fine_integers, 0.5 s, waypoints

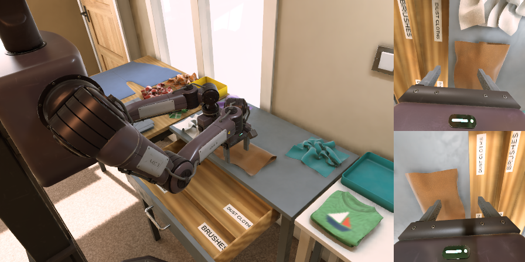R 570 -79 878, 1 0 -100, -100 0 -1, 90. L 571 65 877, 0 0 -100, 100 -1 0, 90. Base. Camera -11 -681 1613, 45 67 -59, 78 -62 -10
56959,-7863,87760,-22121,22209,-81,8977,57139,6461,87725,-22268,-22150,-38,8995,0,0,0

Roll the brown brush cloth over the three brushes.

57276,-7858,87576,-22131,22216,-64,8977,57454,6462,87536,-22258,-22140,-15,8994,6906,-3,-30
